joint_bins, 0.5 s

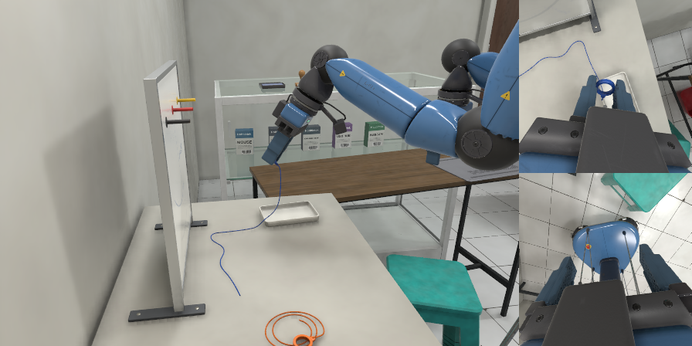R joints -28 1 114 0 -115 28, 386 -54 132, 0 0 -100, 0 -100 0, 94. L joints 3 11 101 -21 -89 26, 576 321 164, 36 38 -85, 56 -82 -12, 27. Torso joints 801. Base. Camera -40 809 426, 75 -55 -36, -60 -80 -3

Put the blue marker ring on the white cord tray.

128 128 128 128 128 128 255 135 148 74 173 114 104 1 128 128 128 128
